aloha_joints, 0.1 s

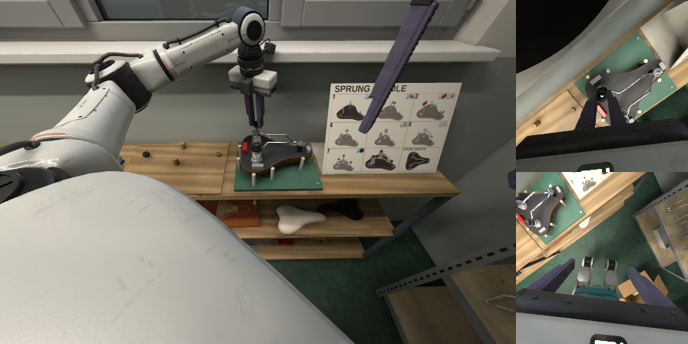R joints 138 8 -99 78 -43 99 -110, 372 10 353, 0 0 -100, 0 -100 0, 128. L joints 91 61 -75 86 84 -100 36, 520 411 155, 13 3 -99, 22 -98 0, 22. Torso joints 278. Base. Camera 130 53 467, 51 46 -73, 67 -75 0
[1.586, 1.069, -1.307, 1.497, 1.473, -1.741, 0.631, 0.17, 2.414, 0.131, -1.729, 1.356, -0.747, 1.720, -1.922, 1.00, 0.278, 0.000, 0.000, 0.000]

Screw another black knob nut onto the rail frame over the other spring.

[1.576, 1.072, -1.308, 1.501, 1.471, -1.731, 0.625, 0.00, 2.414, 0.131, -1.729, 1.356, -0.747, 1.720, -1.922, 1.00, 0.278, 0.000, 0.000, 0.000]
